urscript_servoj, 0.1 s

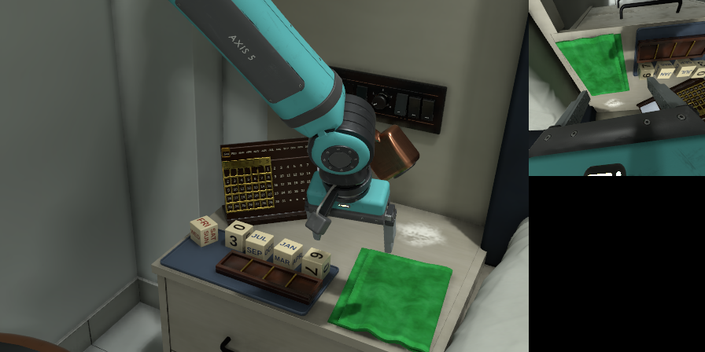R joints 57 13 126 33 29 -79, 456 -494 155, 36 -7 -93, 9 100 -4, 102. Camera -389 -588 706, 85 24 -47, 28 -96 1
servoj([0.9889, 0.2182, 2.2043, 0.5704, 0.5109, -1.3817])
rq_move(18)

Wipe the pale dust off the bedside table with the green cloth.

servoj([0.9013, 0.2438, 2.2071, 0.1308, 0.3440, -0.8541])
rq_move(37)
